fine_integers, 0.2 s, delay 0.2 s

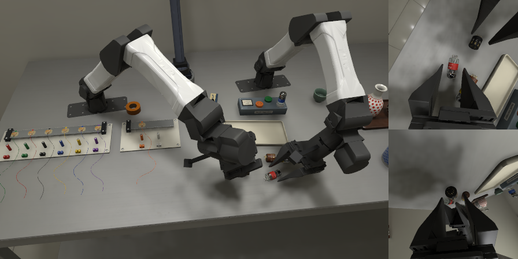R 430 79 33, -9 71 -70, -97 10 22, 42. L 462 173 29, -11 -50 -86, -95 -19 24, 42. Camera 862 -152 686, -67 16 -73, 22 97 1
42960,7922,3284,-16295,19813,9114,4200,46211,17312,2923,20873,-16061,3113,4200

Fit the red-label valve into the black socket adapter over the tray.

43141,8417,1748,-16220,19811,9159,3601,46161,17055,1821,20822,-15997,3140,3400
